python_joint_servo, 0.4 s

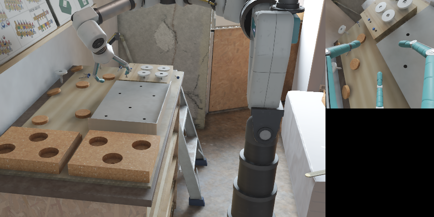R joints 99 37 -111 83 -115 109 110, 572 -382 135, -2 -74 -67, -40 63 -67, 106, tips 0 -60 200, 51 30 200, -51 30 200. Torso joints 389. Base. Camera 167 1117 690, 12 -90 -43, -99 -14 1
arm.servo_j([1.728, 0.648, -1.945, 1.448, -2.007, 1.902, 1.916])
arm.gripper.move(0.106)
arm.move_thumb(0.000, -0.060, 0.200)
arm.move_index(0.051, 0.030, 0.200)
arm.move_middle(-0.051, 0.030, 0.200)
torso.move(0.389)
base.move(0.000, 0.000, 0.000)

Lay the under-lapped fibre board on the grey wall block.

arm.servo_j([1.701, 0.529, -1.824, 1.395, -1.848, 1.855, 1.677])
arm.gripper.move(0.132)
arm.move_thumb(0.000, -0.073, 0.200)
arm.move_index(0.063, 0.036, 0.200)
arm.move_middle(-0.063, 0.037, 0.199)
